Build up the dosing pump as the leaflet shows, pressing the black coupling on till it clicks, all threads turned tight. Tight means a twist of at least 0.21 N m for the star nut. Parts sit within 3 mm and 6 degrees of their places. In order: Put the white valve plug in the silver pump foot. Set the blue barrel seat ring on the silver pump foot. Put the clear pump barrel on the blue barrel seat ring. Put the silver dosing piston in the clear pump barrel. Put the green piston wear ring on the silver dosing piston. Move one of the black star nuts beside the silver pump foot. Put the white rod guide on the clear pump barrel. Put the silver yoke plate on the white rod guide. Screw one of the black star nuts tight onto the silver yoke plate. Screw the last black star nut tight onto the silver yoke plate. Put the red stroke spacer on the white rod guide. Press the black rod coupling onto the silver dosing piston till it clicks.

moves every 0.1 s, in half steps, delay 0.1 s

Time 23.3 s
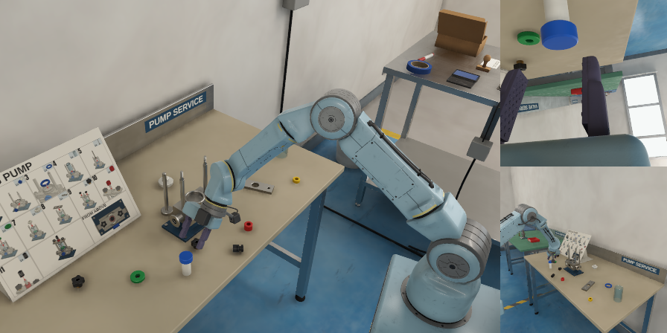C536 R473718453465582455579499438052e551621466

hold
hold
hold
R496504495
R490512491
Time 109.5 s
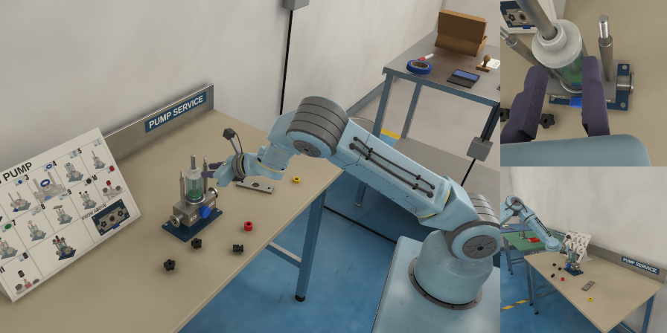C536 R479692507418543539543499590032e535610434

R537548554484496466500
R536548556486496465524
R535546555486494465500
R538548556486494465500
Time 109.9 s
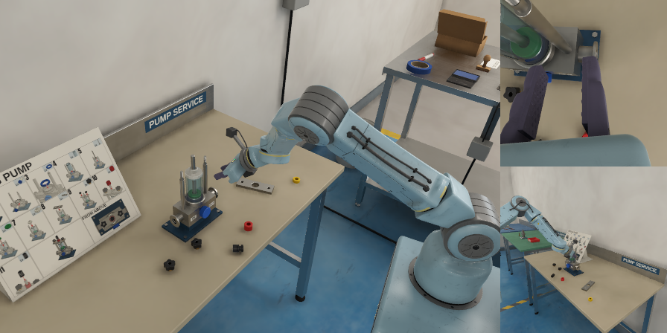C536 R487702518431565532540498592032e538611447

R539546553486496465500
R539548553486496465500
R540546555486496465500
R542546556486496465500
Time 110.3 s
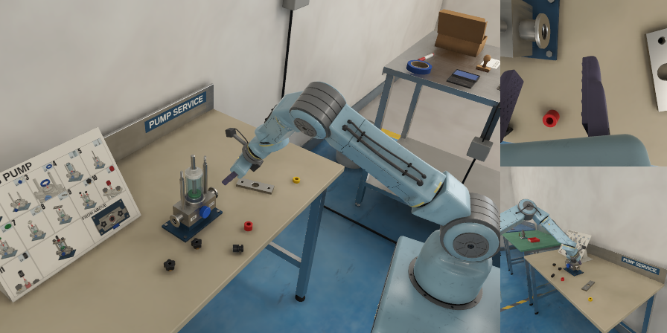C536 R495711530449583522537498593056e540617460

R542544554486496465500
R542544556486496465500
R540546555486496465500
R542546554486496465500
